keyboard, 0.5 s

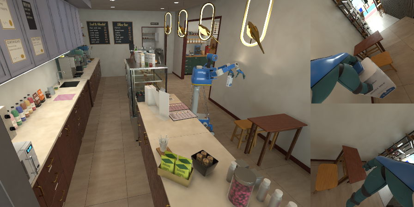R 1358 700 2559, 0 100 0, 81 0 -58, 96, tips 15 -12 123, 21 106 124, 4 106 125. L 1424 809 3035, 0 100 0, -58 0 82, 55, tips 16 -15 125, 21 -84 126, 4 -84 125. Base. Camera 1099, 0 41 91, 100 0 0

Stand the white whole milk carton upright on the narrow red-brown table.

L> x15 B 47 -158 -5.9
